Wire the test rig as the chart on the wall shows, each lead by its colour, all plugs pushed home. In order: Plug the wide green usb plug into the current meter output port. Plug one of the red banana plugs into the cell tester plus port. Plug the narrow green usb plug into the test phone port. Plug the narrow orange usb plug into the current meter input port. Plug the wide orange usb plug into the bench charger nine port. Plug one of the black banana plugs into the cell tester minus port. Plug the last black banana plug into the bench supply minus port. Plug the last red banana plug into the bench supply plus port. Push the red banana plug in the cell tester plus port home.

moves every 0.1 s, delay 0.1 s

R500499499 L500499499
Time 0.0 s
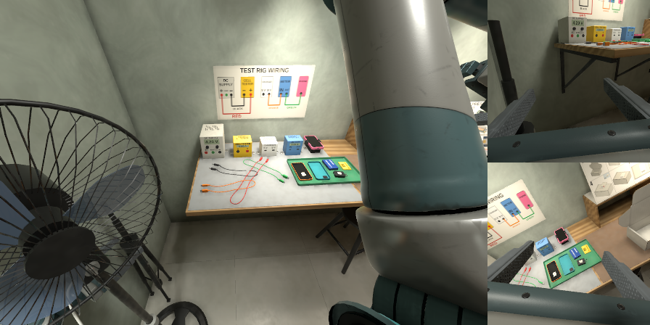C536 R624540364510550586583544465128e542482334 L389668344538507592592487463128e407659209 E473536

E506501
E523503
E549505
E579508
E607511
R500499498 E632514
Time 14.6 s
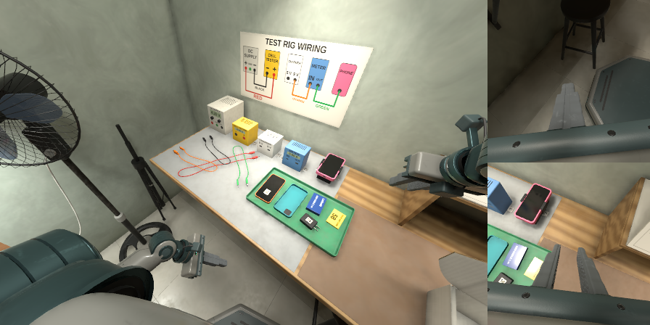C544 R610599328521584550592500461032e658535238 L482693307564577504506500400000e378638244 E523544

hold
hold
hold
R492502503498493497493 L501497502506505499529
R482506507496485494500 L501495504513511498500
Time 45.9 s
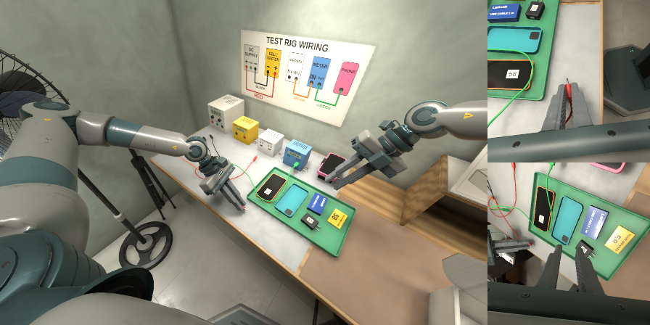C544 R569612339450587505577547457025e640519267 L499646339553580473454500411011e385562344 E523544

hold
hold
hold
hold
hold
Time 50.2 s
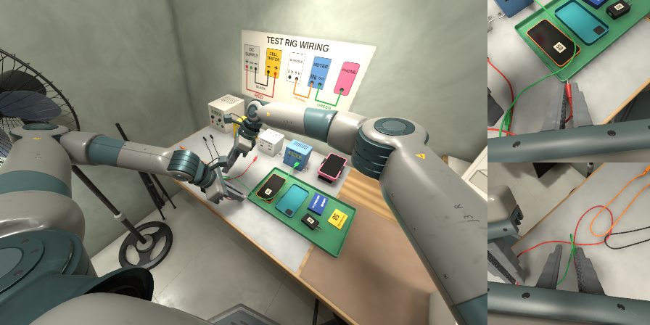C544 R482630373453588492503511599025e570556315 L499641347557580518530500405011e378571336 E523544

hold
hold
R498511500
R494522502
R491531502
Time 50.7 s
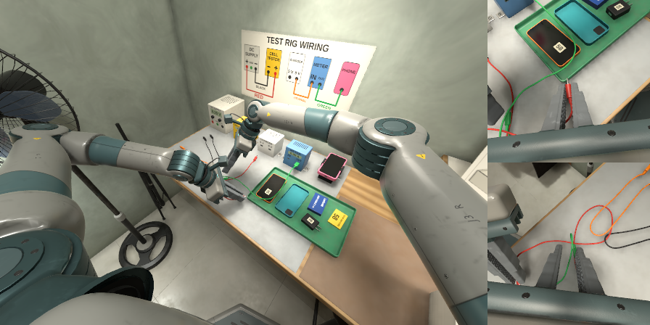C544 R482632374453588492503511599025e569558316 L499641347557580518530501405011e378571336 E523544

R488532502
R488528500501500500500
R489524498
R492516497
hold
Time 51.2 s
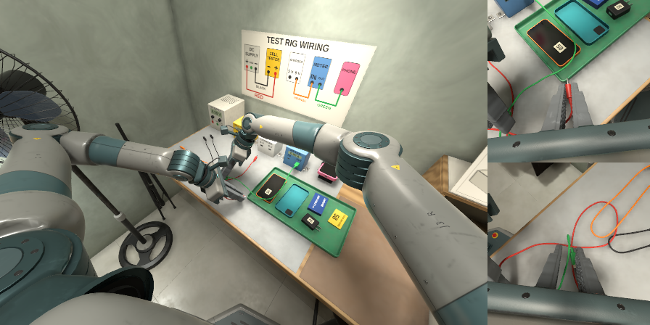C544 R477643374453588492503511599025e563566316 L499641347557580518530500405011e378571336 E523544

hold
R500500499500500500475
hold
hold
hold
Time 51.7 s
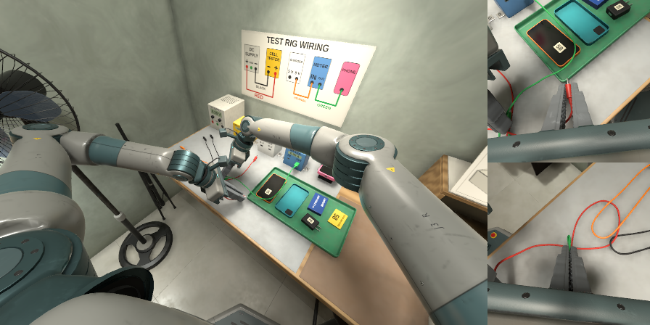C544 R477644374453588492503511599002e563566316 L499641347557580518530500405011e378571336 E523544

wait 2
R496490497
R491482497
R488473497
R488468498
R490463499
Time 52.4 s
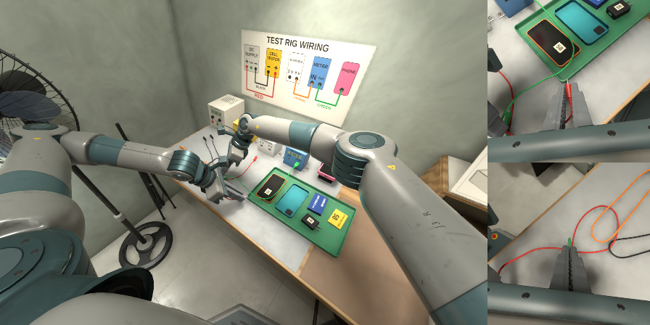C544 R475640374453588492503510599002e562564316 L499641347557580518530500405011e378571336 E523544

R493458501e491474501
R496451503
R498448503
R499450503
R500458502
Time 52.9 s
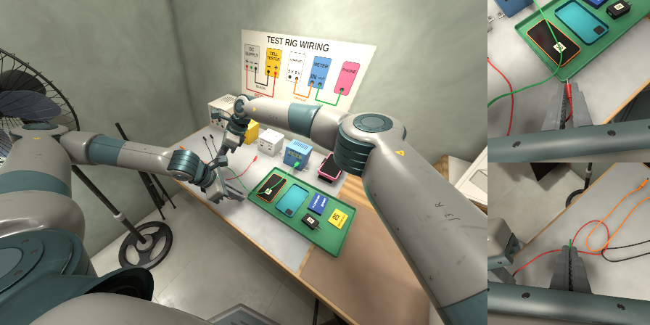C544 R472625375453588492503510599002e560554316 L499640347557580518530500405011e378571336 E523544

R500471501
hold
hold
hold
hold
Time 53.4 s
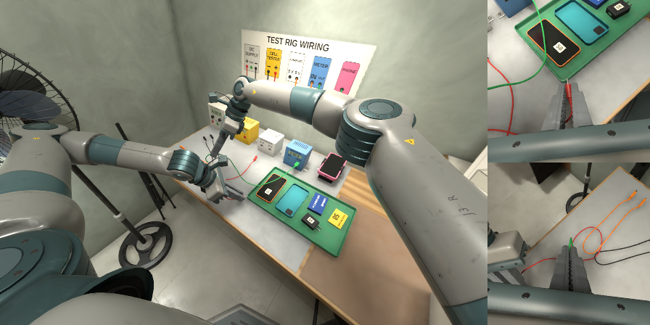C544 R472614376453588492503511599002e558548316 L499640347557580518530500405011e378571336 E523544

hold
hold
hold
hold
hold
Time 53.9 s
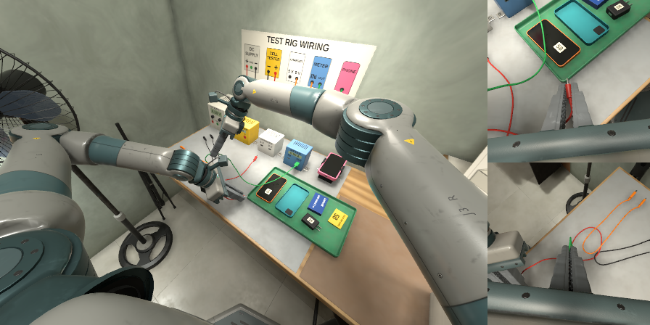C544 R472614376453588492503511599002e558548316 L499640347557580518530500405011e378571336 E523544

hold
hold
R511503494502497500500
R523509489504494499500
R539516484506489499500
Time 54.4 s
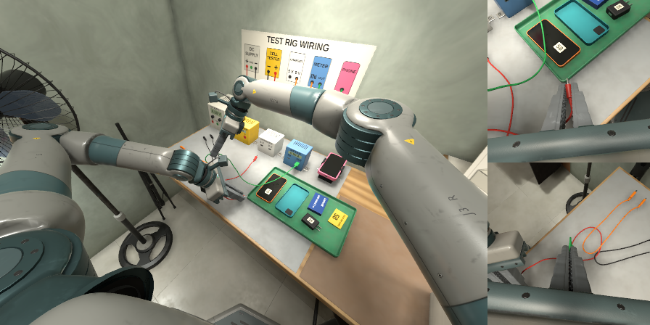C544 R473614376453588492501510600002e562548316 L499640347557580518530500405011e378571336 E523544

R551521479507486498500
R554524479507485498500
R553526481506486498500
R546527487
R540529493 L499498499
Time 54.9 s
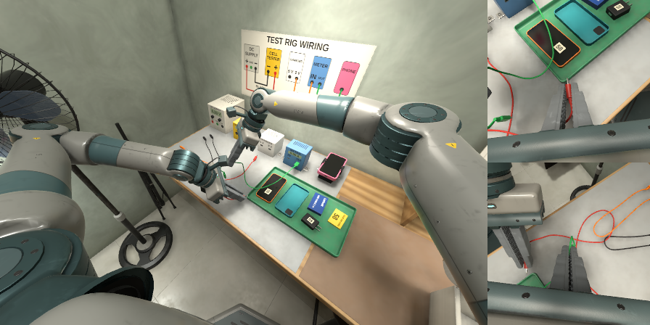C544 R490623370456590493485501599002e581550314 L499640347557580518530501405011e377571336 E523544

R536531499 L494489502
R535531502500499500500 L488478506
R536530504 L480463512
R537528504 L474454518
R537524505 L469450529500497500500
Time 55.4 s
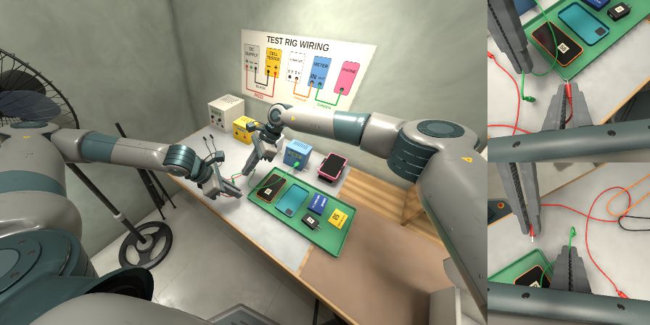C544 R504634370457590492482500598002e589558311 L495634349557580518530501405011e372565332 E523544

R536520505 L468451539499494501500e479473480
R535516505 L468456550499491501500
R532514505 L470461557499488501500
R523509503 L473466563500486501500
R514505501 L478469566500485501500
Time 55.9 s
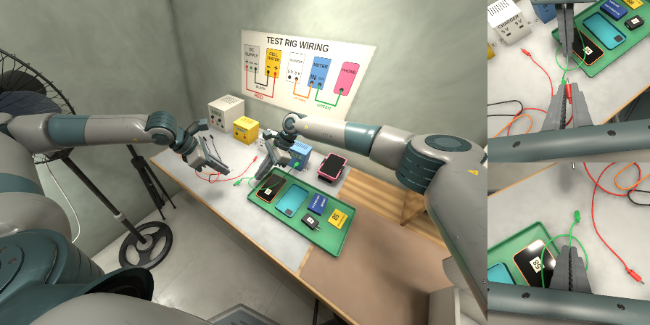C544 R517642372457590492482500598002e595563309 L483618366554581522539500408011e366558326 E523544

L486472569501485501500
L495476571501485501500
R501499499 L507484572501485500500e530495532
L516495571501484500500e538498537
L521511568501484500500e541503537
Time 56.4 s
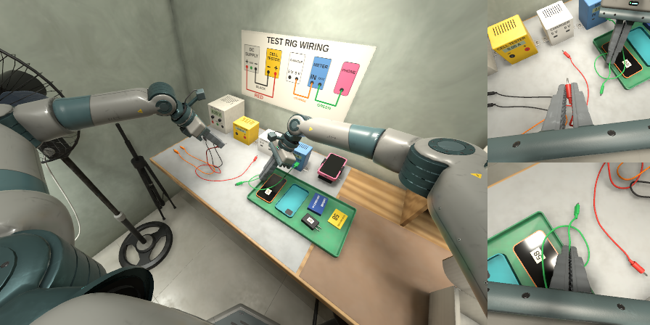C544 R520644372457590492482500598002e596564309 L480609393549581532555499417011e373556334 E523544

L522526563502484500500e542510535
L520539557502485500500e540515531
L519547551502485499500e539519528
L517549545502486499500
L516547539502488499500
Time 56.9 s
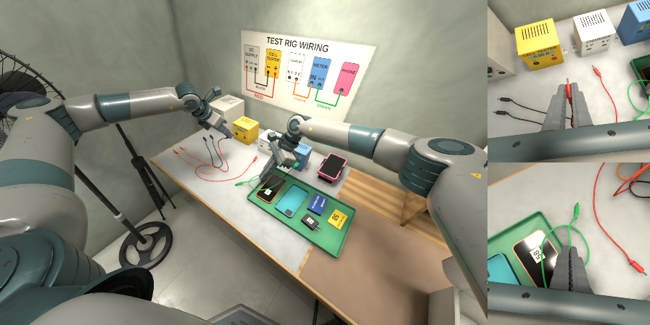C544 R520644372457590492482500598002e596564309 L487619414542581540569499428011e385559343 E523544

L515540532
L515535526
L515530522501498500500
L515526519
L512518513
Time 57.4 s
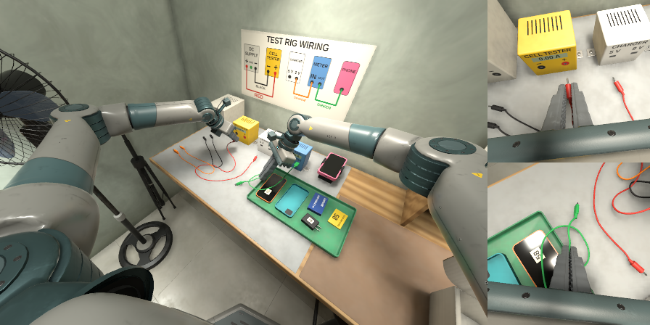C544 R519643372457590492482500598002e596563309 L493634428539580545576500436011e398567350 E523544

hold
L504503502
hold
hold
hold
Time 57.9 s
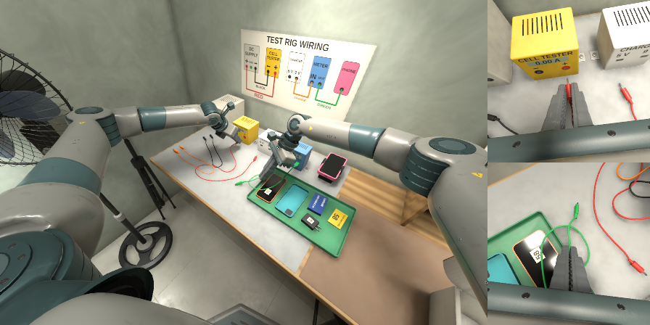C544 R519643372457590492482500598002e596563309 L495638431538580546577500436011e401568351 E523544

hold
L505499504
L509499510
L512498513
L513498514501499500500
